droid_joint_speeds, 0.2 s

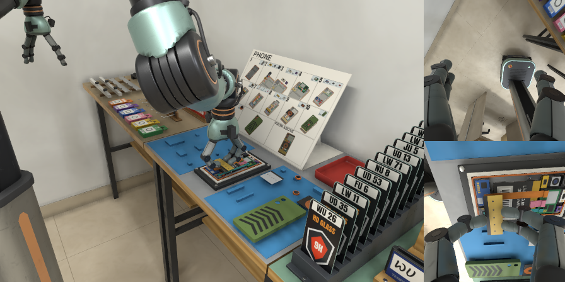R joints -23 25 100 23 -76 45, 286 -364 825, 1 -1 -100, 77 -64 1, 19, tips 0 -19 129, 12 17 131, -12 17 130. L joints 14 20 102 21 -115 95, 469 333 1027, 0 0 -100, 0 -100 0, 126, tips 0 75 145, 12 -74 147, -12 -74 147. Torso joints 890. Base. Camera -427 -546 1283, 85 26 -46, 29 -96 0

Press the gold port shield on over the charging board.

[0.03, -0.27, 0.03, -0.24, -0.09, -0.06, 0.97, 0.000, 0.000, 0.000, 0.000, 0.000, 0.000, 0.000, 0.000, 0.000, 0.00, 0.00, 0.00, 0.00, 0.00, 0.00, 0.00, 0.000, 0.000, 0.000, 0.000, 0.000, 0.000, 0.000, 0.000, 0.000, 0.000, 0.000, 0.000, 0.00]
